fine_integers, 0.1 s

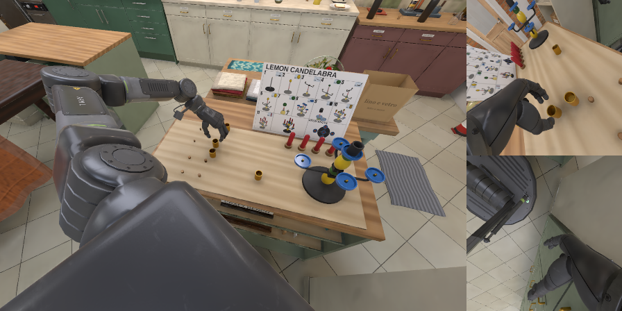R 38 -295 735, -86 -17 -48, 50 -10 -86, 96, tips 15 -12 123, 24 105 124, 6 106 125, -10 40 66, -21 39 60. L 356 466 901, 0 0 -100, -49 87 0, 39, tips 15 -19 124, 24 -74 125, 6 -74 125, -10 -40 66, -22 -39 59. Base. Head 44 53. Camera 43 53 1452, 43 41 -80, 69 -72 0
3761,-29516,73503,-16283,-16344,11291,9600,1505,-1228,12299,2369,10538,12434,606,10631,12534,-998,3975,6610,-2105,3918,5994,35629,46583,90124,7931,-30362,16,3946,1532,-1940,12441,2383,-7413,12543,613,-7358,12531,-969,-4031,6592,-2152,-3919,5920,0,0,0,7669,9278

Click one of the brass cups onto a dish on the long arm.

3768,-29505,73505,-16281,-16342,11293,9600,1492,-1200,12307,2312,10562,12425,593,10631,12533,-1004,3981,6592,-2160,3934,6051,35632,46605,88159,8075,-30348,40,3498,1527,-2252,12391,2384,-7258,12495,614,-7204,12484,-1069,-4031,6593,-2092,-3899,5839,-19,-2,6,7661,9275
